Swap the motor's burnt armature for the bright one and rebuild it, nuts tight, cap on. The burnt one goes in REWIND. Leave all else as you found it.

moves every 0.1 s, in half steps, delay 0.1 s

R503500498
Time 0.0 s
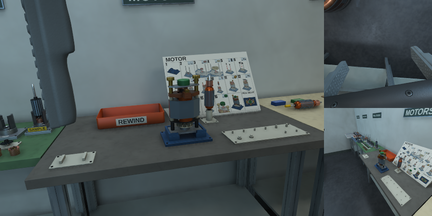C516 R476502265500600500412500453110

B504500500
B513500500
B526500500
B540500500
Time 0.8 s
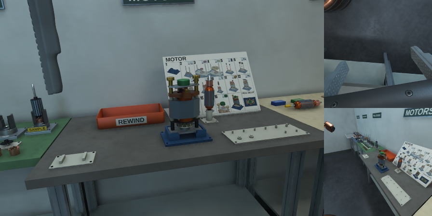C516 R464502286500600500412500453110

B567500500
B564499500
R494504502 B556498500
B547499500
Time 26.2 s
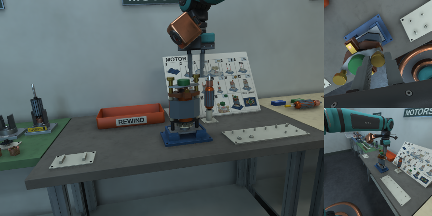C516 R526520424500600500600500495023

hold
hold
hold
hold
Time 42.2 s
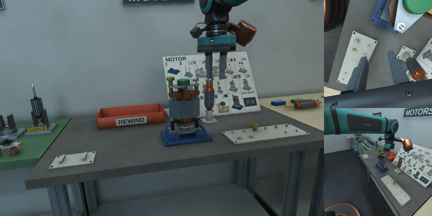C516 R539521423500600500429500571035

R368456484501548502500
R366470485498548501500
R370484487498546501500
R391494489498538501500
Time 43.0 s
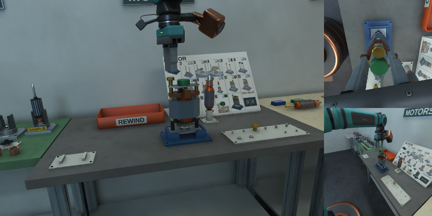C516 R505514420500600500465500594035

R500498500501500502500
hold
R502498499
hold
R502506499
R502518499
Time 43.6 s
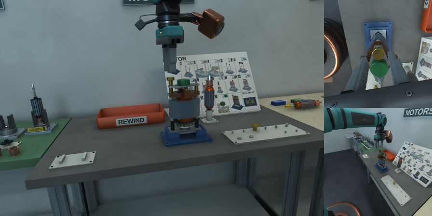C516 R505514420500600500465500594035

R500530500
R502534499
R502528499
R502516499
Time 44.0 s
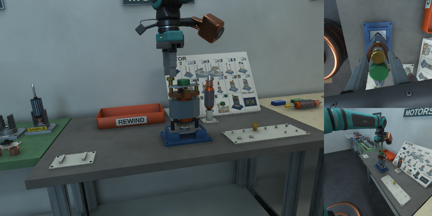C516 R505518420500600500465500594035

hold
hold
hold
R500498497500500500466
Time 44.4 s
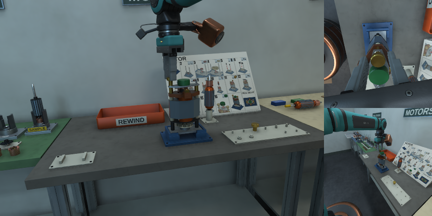C516 R505521420500600500465500594035

hold
hold
hold
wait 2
R500498497500454500500
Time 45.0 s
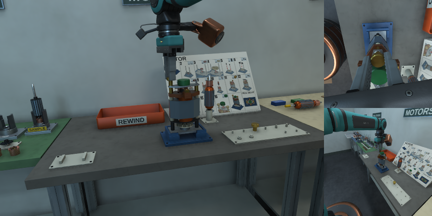C516 R505521420500600500465500594023

R500498497500408500500
R502498499500368500500
R502498499500354500500
R502498499500352500500
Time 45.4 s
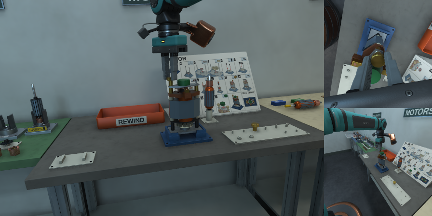C516 R505521420500600500426500567023

R502498499500352500500
R502498499500352500500
R500498497500350500500
R500498497501350502500
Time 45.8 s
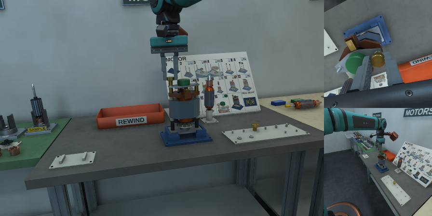C516 R505521420500600500401500490023

R499498498501350502500
R499498498501352502500
R499498498500352500500
R499498498500352500500
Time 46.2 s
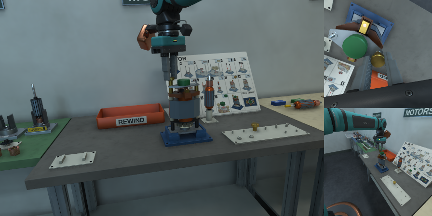C516 R505521420500600500441500419023

R499498498500350500500
R499498498498350501500
R499498498498350501500
R500498497498352501500
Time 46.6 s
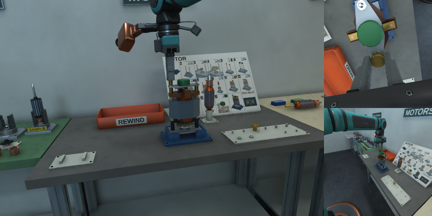C516 R505521420501600500510500401023

R500498497498352501500
R500498497498352501500
R500498497498350501500
R499498496499350498500
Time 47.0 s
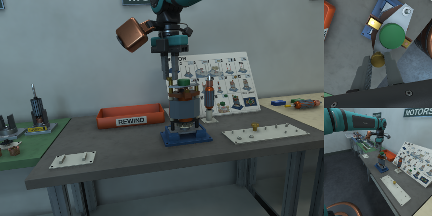C516 R505521420500600501586500449023

R499498496499358498500
R500498497499398498500
R500498497499442498500
hold
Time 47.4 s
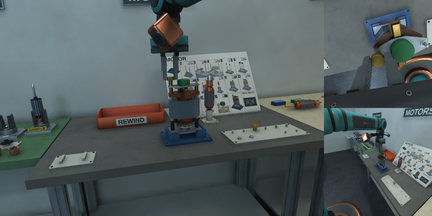C516 R505521420500600500598500519023

hold
R500498497500500500500
hold
hold
R500498497500548500510
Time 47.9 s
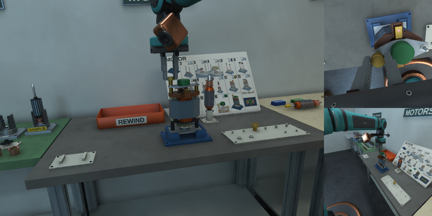C516 R505521420500600500597500524023

R500498497500594500500
R500498497500632500500
R502498499500646500500
R502498499500648500500
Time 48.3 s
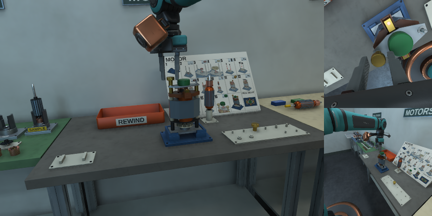C516 R505521420500600500597500476033

R502498499500650500500
R502498499501648502500
R500496497501650502500
R500496497501648502500
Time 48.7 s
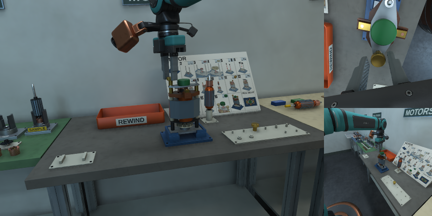C516 R505521420501600499556499417033

R500496497500650500500
R502498499500648500500
R502498499502648499500
R502498499502648499500
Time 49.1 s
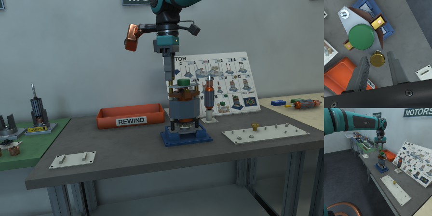C516 R505521420500600499466499406033

R500498497502650499500
R500498497502650499500
R502498499502650499500
R502498499502648499500
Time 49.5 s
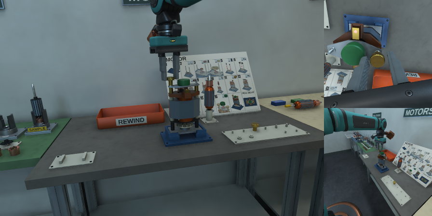C516 R505521420500600499412500453033

R502498499500648500500
R502498499500648500500
R502496499500648500500
R500496497500648500500
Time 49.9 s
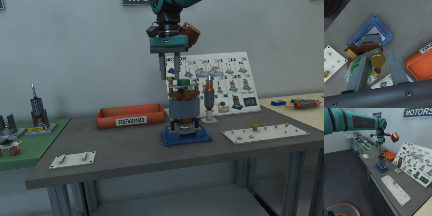C516 R505521420499600500410500543033

R500498497499650498500
R500498497499650498500
R502498499499634498479
R502498499500556500500
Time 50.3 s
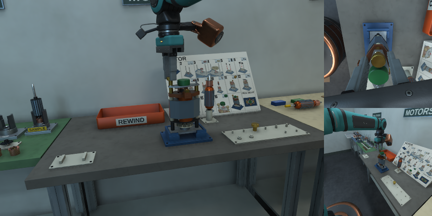C516 R505521420500600500472500596029

R502498499500466500500
R502498499500394500500
R502498499500360500500
R502498499500352500500
